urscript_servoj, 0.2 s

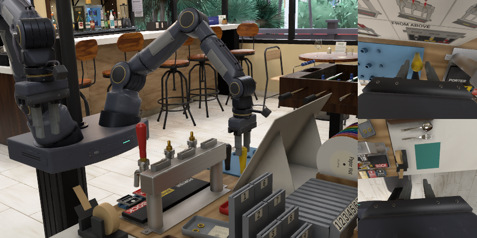R joints 1 15 -22 86 -14 73 -19, 431 -412 312, 0 0 -100, 0 -100 0, 30. L joints 6 49 -2 83 -25 48 10, 544 262 89, 0 0 -100, 0 -100 0, 41. Torso joints 573. Base. Camera 1292 -952 579, -63 74 -25, 77 64 -4
servoj([0.0173, 0.2552, -0.3814, 1.5012, -0.2439, 1.2768, -0.3266]) # right
rq_move(186) # right
servoj([0.1043, 0.8488, -0.0278, 1.4548, -0.4433, 0.8441, 0.1792]) # left
rq_move(159) # left
set_torso([0.573])
set_base([0.000, 0.000, 0.0000])

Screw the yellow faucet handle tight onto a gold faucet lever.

servoj([0.1068, 0.8538, -0.0299, 1.4599, -0.4462, 0.8272, 0.1809]) # left
